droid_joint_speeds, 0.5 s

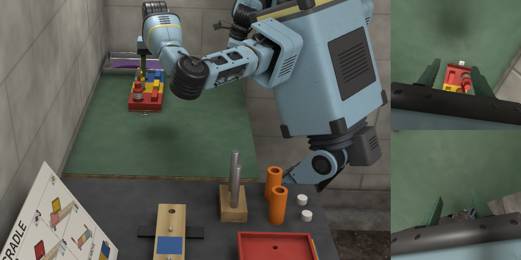R joints 121 -9 -85 111 -99 91 -95, 300 141 141, 21 15 -97, 57 -82 0, 54. L joints 131 93 -84 121 -80 108 -17, 341 469 198, 0 0 -100, 73 69 0, 60. Torso joints 408. Base. Camera -816 1535 898, 58 -64 -50, -73 -68 3

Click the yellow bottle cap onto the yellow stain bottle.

[0.00, 0.00, 0.00, 0.00, 0.00, 0.00, 0.00, 0.51, 0.00, 0.05, 0.01, 0.03, 0.01, 0.01, -0.02, 0.45, 0.000, 0.000, 0.000, 0.000]
